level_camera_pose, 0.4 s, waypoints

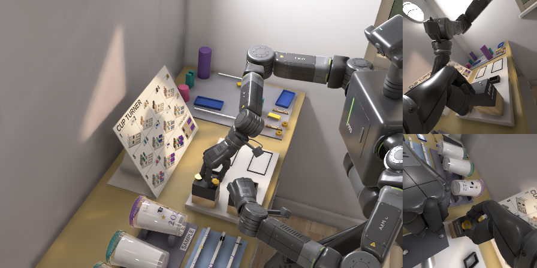R 105 1103 1122, 0 100 0, -92 0 -39, 13, tips 10 33 123, 26 62 125, 4 59 123, -10 43 56, -22 42 51. L 191 1109 1065, -4 84 54, 9 54 -83, 0, tips 21 -44 80, 18 -45 123, 6 -43 75, -10 -40 67, -22 -39 60. Base. Camera 2029, 3 63 77, 100 -6 0
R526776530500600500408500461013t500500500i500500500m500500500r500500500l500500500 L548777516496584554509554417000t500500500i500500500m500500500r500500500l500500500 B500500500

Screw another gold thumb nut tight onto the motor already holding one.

R526776530500600500407500462000t505510496i497493498m500497498 L548780516496585553509553416000i503511496m500500501r500500501l500500501
